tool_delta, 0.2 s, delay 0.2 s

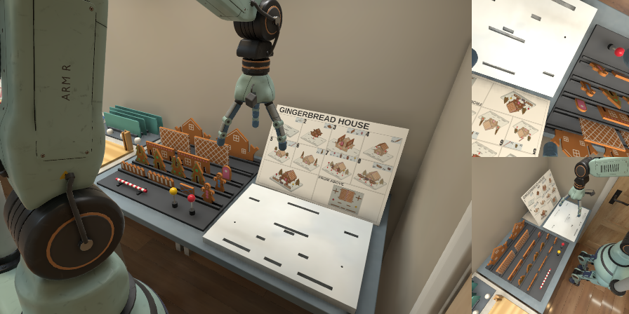R 44 272 597, 0 100 0, -79 0 62, 142, tips 0 -82 147, 71 41 147, -71 41 147. Base. Camera 573, 0 49 87, 100 -1 0

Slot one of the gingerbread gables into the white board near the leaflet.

R500501500500500500500 B513569543
